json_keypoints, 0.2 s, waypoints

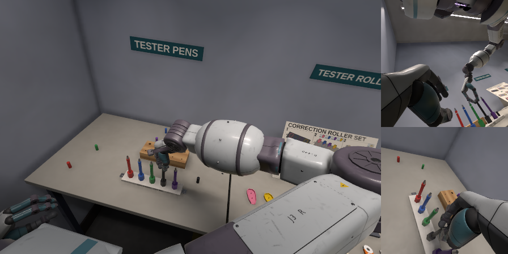R 572 -123 984, -9 -7 -99, 77 63 -11, 0, tips 21 48 152, 33 71 154, 8 65 153. L 292 177 966, 78 -57 -26, -21 15 -96, 30, tips 22 -33 154, 30 -83 155, 6 -84 154. Base. Camera 74 -304 1598, 79 13 -60, 23 -97 8
{"right": {"points": [582.7, -115.0, 1103.3, 563.8, -129.0, 985.2, 579.3, -116.5, 983.0], "thumb": [20.9, 48.3, 151.7], "index": [33.3, 71.0, 154.3], "middle": [8.2, 65.3, 152.8]}, "left": {"points": [199.1, 245.2, 997.6, 287.1, 180.4, 942.2, 297.7, 172.9, 990.1], "thumb": [21.6, -33.2, 153.7], "index": [29.6, -82.9, 154.5], "middle": [6.0, -83.5, 154.4]}, "base": [0.0, 0.0, 0.000]}

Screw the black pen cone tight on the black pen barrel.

{"right": {"points": [582.8, -116.7, 1103.4, 561.7, -124.9, 985.1, 580.3, -117.8, 983.0], "thumb": [23.2, 58.9, 148.2], "index": [31.5, 62.3, 151.3], "middle": [7.9, 62.1, 151.1]}, "left": {"points": [199.6, 245.5, 997.4, 287.5, 180.7, 941.5, 298.4, 173.1, 990.3], "thumb": [21.8, -33.2, 153.7], "index": [29.6, -83.2, 154.2], "middle": [5.6, -83.5, 154.4]}, "base": [0.1, -0.7, 0.001]}
